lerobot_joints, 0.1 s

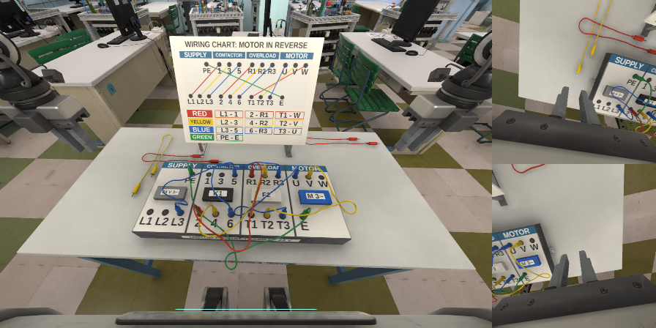R joints 100 75 -94 100 -86 95 -155, 412 -400 215, 0 0 -100, 0 -100 0, 21. L joints 65 72 -52 101 -95 106 -154, 410 399 214, -1 0 -100, 0 -100 0, 21. Torso joints 428. Base. Head 0 50. Camera 117 0 496, 64 0 -77, 0 -100 0
{"right_j1.pos": 99.7, "right_j2.pos": 75.0, "right_j3.pos": -93.6, "right_j4.pos": 100.4, "right_j5.pos": -86.5, "right_j6.pos": 95.4, "right_j7.pos": -154.7, "right_grip.pos": 19, "left_j1.pos": 65.0, "left_j2.pos": 72.2, "left_j3.pos": -51.7, "left_j4.pos": 100.8, "left_j5.pos": -94.5, "left_j6.pos": 105.7, "left_j7.pos": -154.5, "left_grip.pos": 19, "t1.pos": 427.6, "forward.pos": 0.0, "left.pos": 0.0, "turn_left.pos": 0.0, "pan.pos": 0.0, "tilt.pos": 50.0}

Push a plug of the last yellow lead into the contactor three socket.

{"right_j1.pos": 99.7, "right_j2.pos": 75.0, "right_j3.pos": -93.6, "right_j4.pos": 100.3, "right_j5.pos": -86.5, "right_j6.pos": 95.4, "right_j7.pos": -154.7, "right_grip.pos": 19, "left_j1.pos": 65.0, "left_j2.pos": 72.1, "left_j3.pos": -51.7, "left_j4.pos": 100.8, "left_j5.pos": -94.5, "left_j6.pos": 105.8, "left_j7.pos": -154.5, "left_grip.pos": 19, "t1.pos": 427.6, "forward.pos": 8.5, "left.pos": 0.0, "turn_left.pos": 0.0, "pan.pos": -0.1, "tilt.pos": 50.0}
